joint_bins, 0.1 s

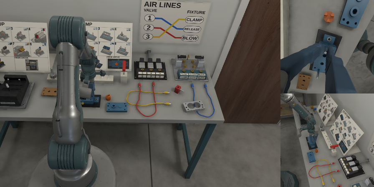R joints -17 32 115 0 34 -90, 496 139 921, -2 -1 -100, -95 -30 2, 16. Torso joints 214. Camera -329 -312 1928, 66 14 -73, 27 -96 6

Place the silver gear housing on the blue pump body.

128 125 128 128 132 128 46 128
